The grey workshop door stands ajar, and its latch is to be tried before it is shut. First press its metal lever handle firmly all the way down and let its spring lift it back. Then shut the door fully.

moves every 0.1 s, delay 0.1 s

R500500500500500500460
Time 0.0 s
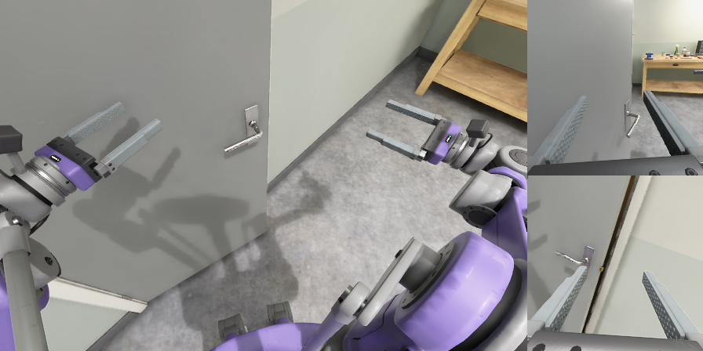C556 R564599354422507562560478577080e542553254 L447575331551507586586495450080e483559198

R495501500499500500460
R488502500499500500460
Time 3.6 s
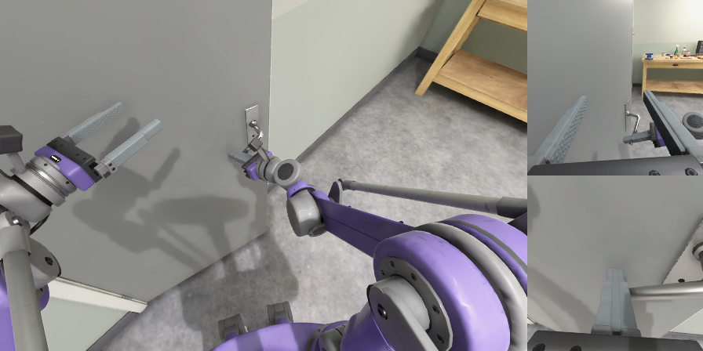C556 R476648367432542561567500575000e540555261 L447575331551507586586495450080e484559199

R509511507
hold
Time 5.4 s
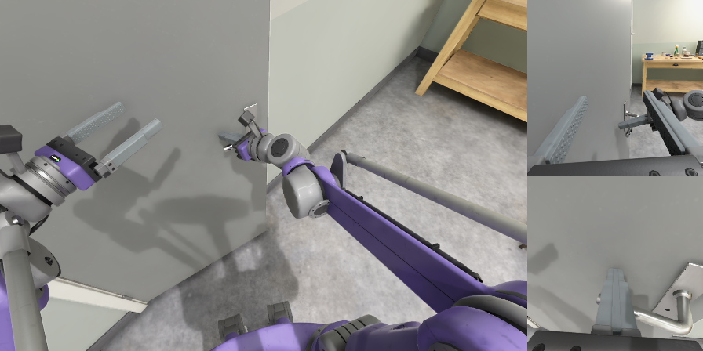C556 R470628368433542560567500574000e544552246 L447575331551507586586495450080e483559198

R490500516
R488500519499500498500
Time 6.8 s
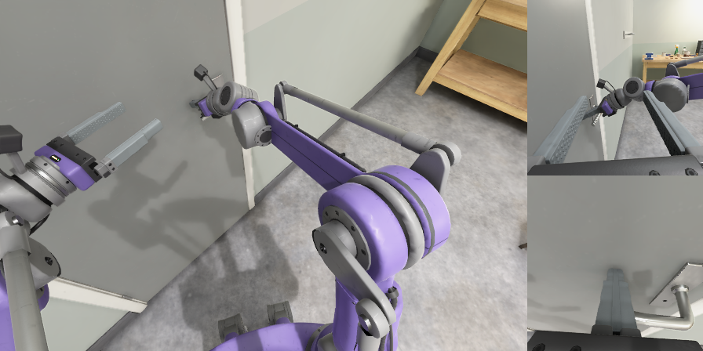C556 R445628400437553556567500575000e529561277 L447575331551507586586495450080e482559199

R487500513
R488501512
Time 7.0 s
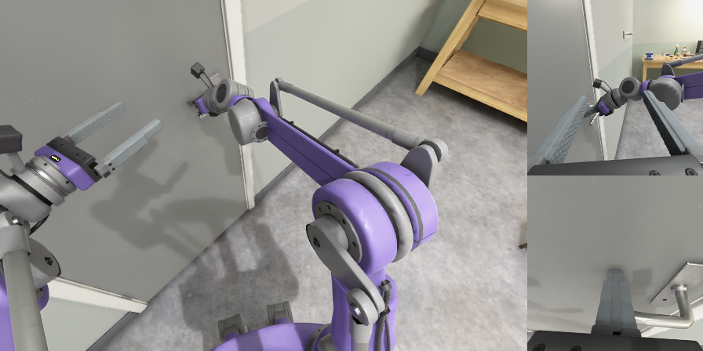C556 R444628401437554556566500575000e528562279 L447575331550507586586495450080e482559199

hold
hold
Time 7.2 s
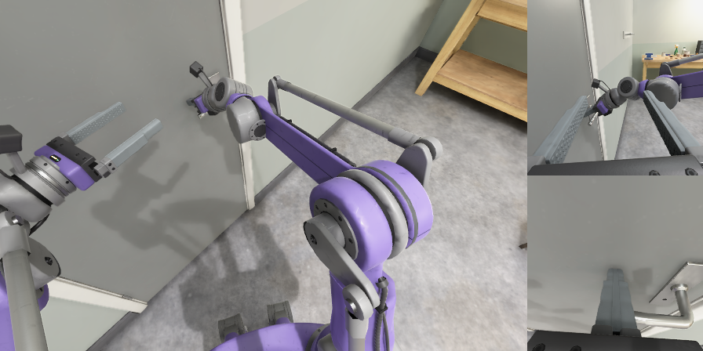C556 R443628401437554556566500575000e527562280 L447575331550507586586496450080e482559199

hold
R494500506
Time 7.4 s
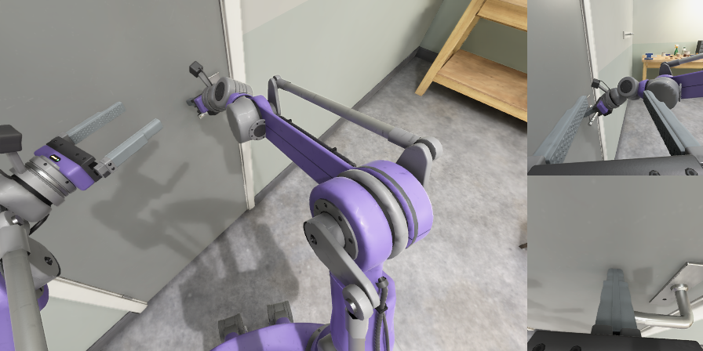C556 R443628401437554555566500575000e527562279 L447575331551507586586496450080e482559199

R501499500501501501540
R513494488501500500540
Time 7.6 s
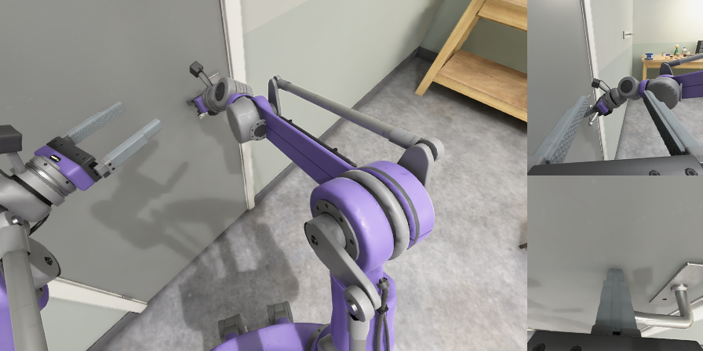C556 R444628400437554556567500574000e529562278 L447575331551507586586495450080e483559198

R527489474500500499540
R535484467499500499540
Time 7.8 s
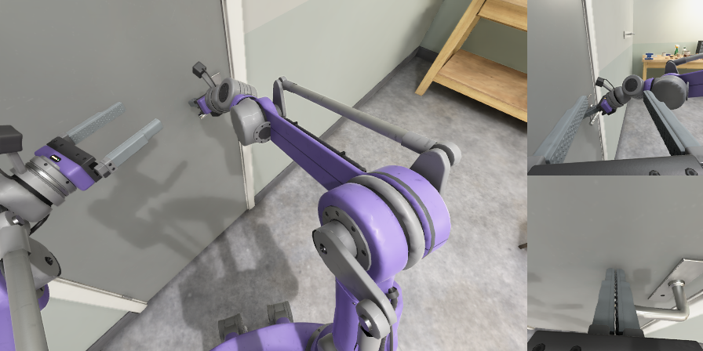C556 R450626395438555556567500575016e532559271 L447576330551507586586495450080e483559198

R534481467499500499540
R531480470499500499540
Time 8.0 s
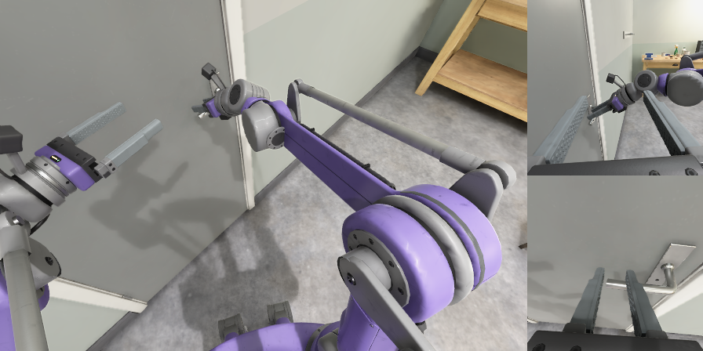C556 R457621388438556555567500575045e536555264 L447575331551507586586495450080e483559198

R529481472499500499535
R523485479499500499500
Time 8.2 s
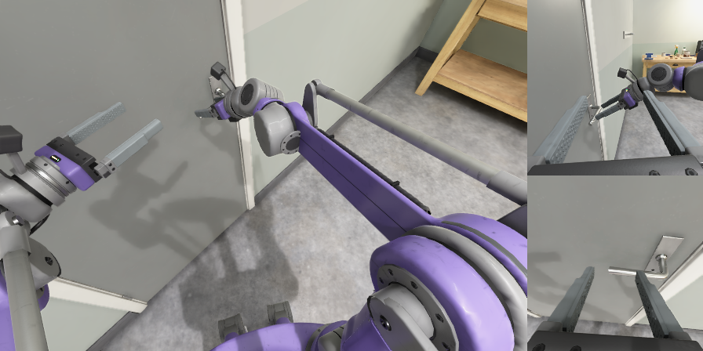C556 R464617382439557555567500575074e541553255 L447575331551507586586495450080e483559198

R515491487
R506496495
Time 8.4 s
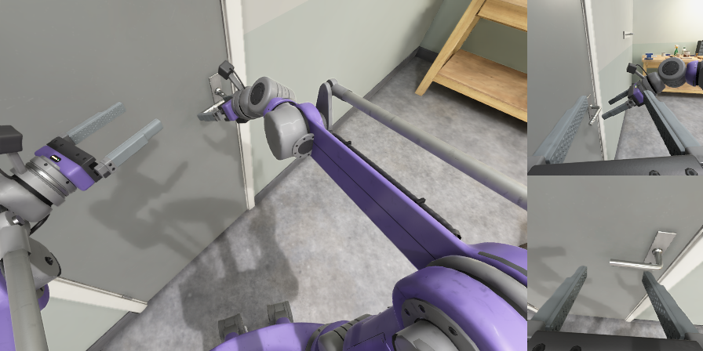C556 R467615379439557555567500574080e542553251 L447575331551507586586495450080e483559198

R501499499
hold
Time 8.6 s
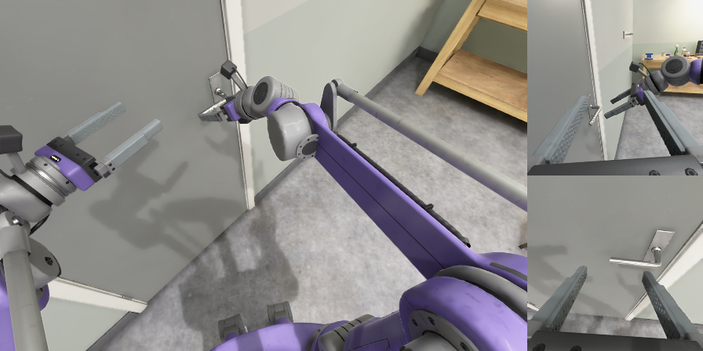C556 R468615378439557555567500574080e542553250 L447575331551507586586495450080e483559198

hold
hold
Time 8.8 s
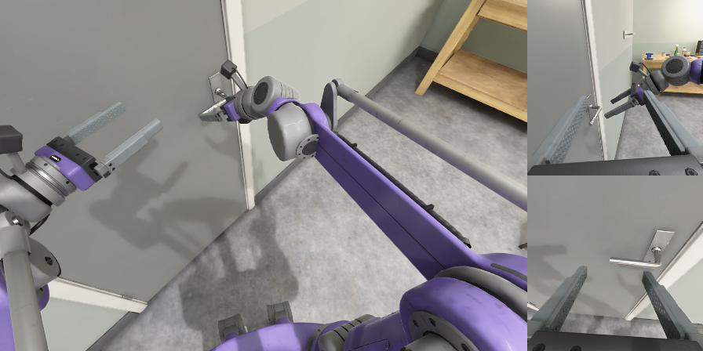C556 R468615378439557555567500574080e542553250 L447575331551507586586495450080e483559198

hold
hold
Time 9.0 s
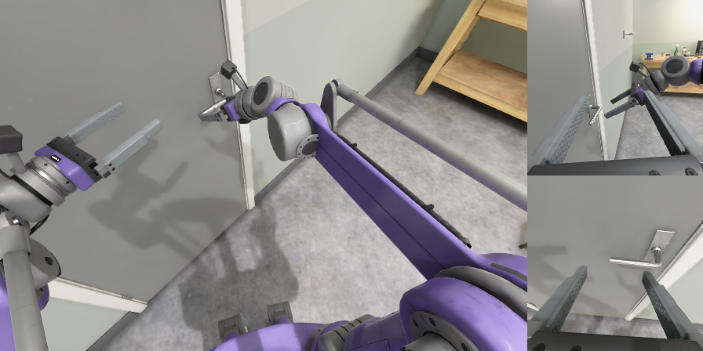C556 R468615378439557555567500574080e542553250 L447575331551507586586495450080e483559198

hold
hold
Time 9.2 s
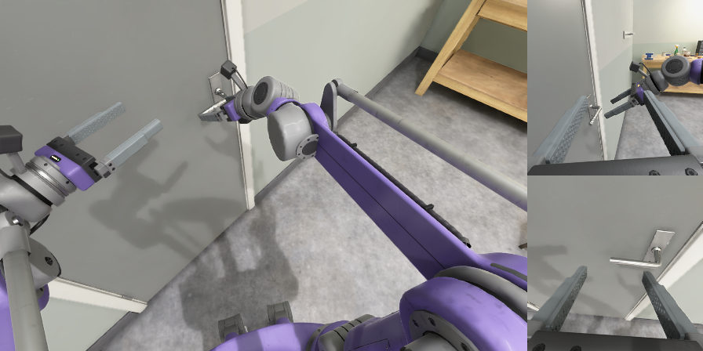C556 R468615378439557555567500574080e542553250 L447575331551507586586495450080e483559198

hold
hold
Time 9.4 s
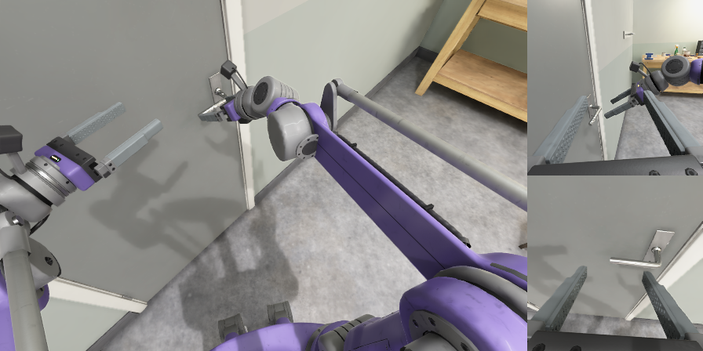C556 R468615378439557555567500574080e542553250 L447575331551507586586495450080e483559198

hold
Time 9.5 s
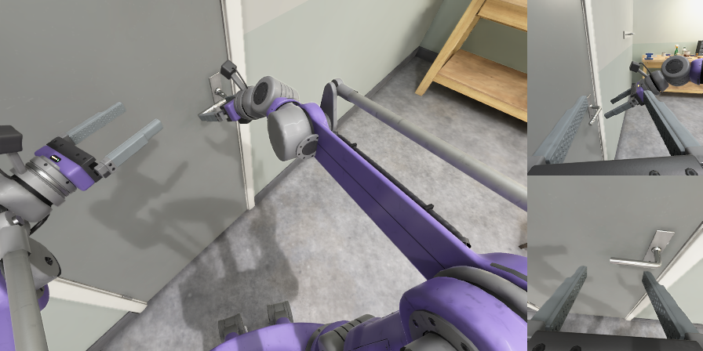C556 R468615378439557555567500574080e542553250 L447575331551507586586495450080e483559198

hold
hold
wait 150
done
